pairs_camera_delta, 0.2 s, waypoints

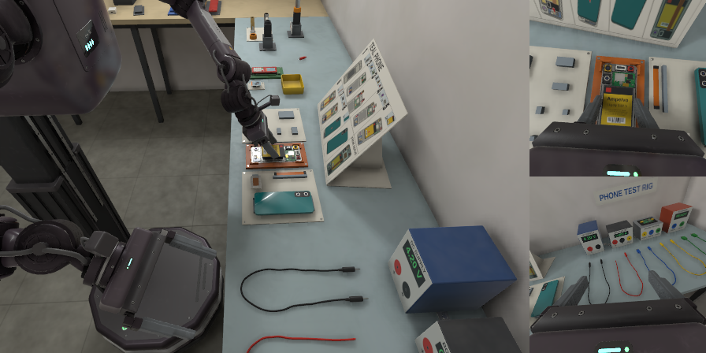R -102 173 468, 88 39 27, -15 77 -62, 110. L 28 -92 975, 51 57 64, 5 73 -68, 57. Base. Camera 681, 0 -69 -73

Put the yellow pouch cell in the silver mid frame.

R: position x=+0 y=+0 z=+0 rotation rx=-0.1 ry=+0.0 rz=+0.0 | L: position x=+0 y=+3 z=+2 rotation rx=-0.1 ry=+0.0 rz=+0.0 grip=-2 | base forward=+0 left=+0 turn_left=+0.0
